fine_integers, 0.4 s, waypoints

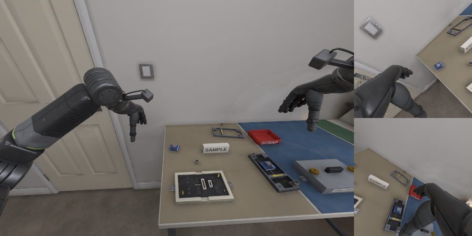R 534 -327 311, 0 0 -100, 100 0 0, 96, tips 15 -12 123, 21 106 124, 4 106 125, -13 107 122, -28 104 102. L 549 201 228, 0 0 -100, -100 0 0, 96, tips 15 12 123, 21 -106 124, 4 -106 125, -13 -107 122, -28 -104 102. Base. Camera 168 8 497, 87 9 -48, 10 -100 -2
53422,-32720,31072,-22211,-22201,5,9600,1492,-1201,12307,2112,10562,12425,393,10631,12533,-1256,10666,12164,-2815,10434,10224,54888,20133,22834,22207,-22204,-7,9600,1509,1201,12308,2107,-10565,12424,401,-10619,12530,-1251,-10691,12154,-2811,-10438,10221,0,0,0

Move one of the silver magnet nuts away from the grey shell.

53425,-32685,31040,-22211,-22201,5,9600,1492,-1201,12307,2112,10562,12425,393,10631,12533,-1256,10666,12164,-2815,10434,10224,54886,20178,22829,22207,-22204,-7,8484,1509,1201,12308,1707,-10565,12424,401,-6186,11028,-1251,-6491,11554,-2611,-8038,10921,0,0,0
